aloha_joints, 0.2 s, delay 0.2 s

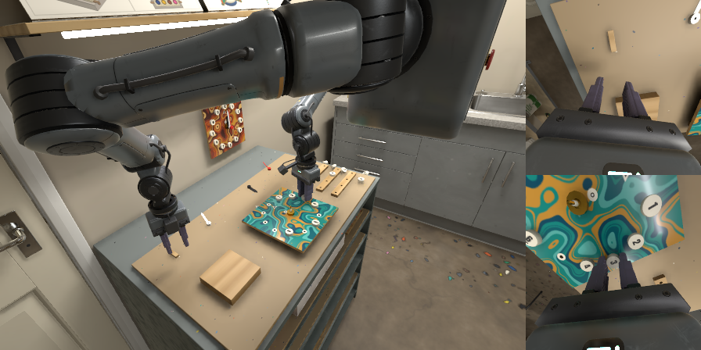R joints 67 25 -113 109 -65 -30 -80, 291 -98 67, 0 0 -100, 95 -32 0, 23. L joints 83 50 -121 93 -54 -6 -69, 451 338 103, 0 0 -100, -36 -93 0, 36. Torso joints 768. Base. Camera -86 584 633, 55 -66 -52, -79 -61 -7
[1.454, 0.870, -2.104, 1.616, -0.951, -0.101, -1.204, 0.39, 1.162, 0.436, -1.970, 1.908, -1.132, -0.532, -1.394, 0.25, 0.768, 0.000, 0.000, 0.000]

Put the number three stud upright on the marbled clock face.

[1.454, 0.870, -2.104, 1.616, -0.951, -0.101, -1.204, 0.39, 1.165, 0.427, -1.990, 1.894, -1.111, -0.529, -1.504, 0.00, 0.767, 0.000, 0.000, 0.000]
